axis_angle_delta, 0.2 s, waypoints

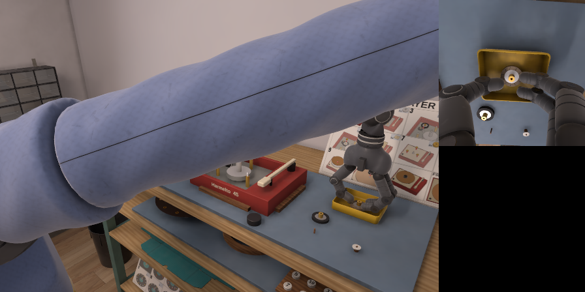R 796 -483 31, 0 1 -100, -1 -100 -1, 25, tips 0 -26 160, 15 23 161, -15 21 160. Base. Camera 29 -657 506, 69 61 -39, 65 -76 -3

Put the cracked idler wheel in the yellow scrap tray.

position: 0.0 0.0 0.0; gripper: 4.3; thumb: 0.0 -0.8 0.0; index: 0.0 0.9 -0.1; middle: 0.0 1.0 0.0
base: 0.0 0.0 0.0
